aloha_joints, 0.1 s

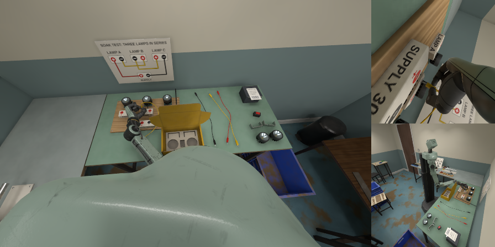R joints -62 7 99 -47 -43 -35, 508 470 75, 95 -13 -28, 12 99 -4, 0, tips 24 42 129, 25 65 130, 8 55 75, -14 52 67. Torso joints 591. Base. Camera 94 21 755, 48 15 -86, 31 -95 0
[-1.082, 0.126, 1.721, -0.829, -0.752, -0.610, 0.00, 0.024, 0.042, 0.129, 0.025, 0.065, 0.130, 0.008, 0.055, 0.075, -0.014, 0.052, 0.067, 0.591, 0.000, 0.000, 0.000]

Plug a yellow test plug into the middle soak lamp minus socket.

[-1.082, 0.124, 1.709, -0.839, -0.743, -0.596, 0.00, 0.024, 0.048, 0.127, 0.027, 0.057, 0.125, 0.008, 0.055, 0.075, -0.014, 0.052, 0.067, 0.591, 0.000, 0.000, 0.000]
